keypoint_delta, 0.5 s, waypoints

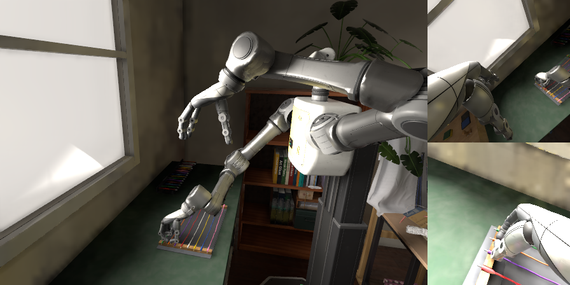R -171 699 862, -6 95 -29, -97 0 23, 0, tips 18 42 121, 20 59 122, 7 47 75, -11 44 67. L -12 170 627, 0 100 0, 93 0 -37, 104, tips 9 10 133, 25 -112 135, 6 -113 135, -11 -113 131. Base. Camera 718, 1 29 96, 100 -2 0

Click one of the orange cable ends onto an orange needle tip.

R493499502504501499495501502t500500500i500500500m500500498r500500498 L499500500501500500501500500 B500500500
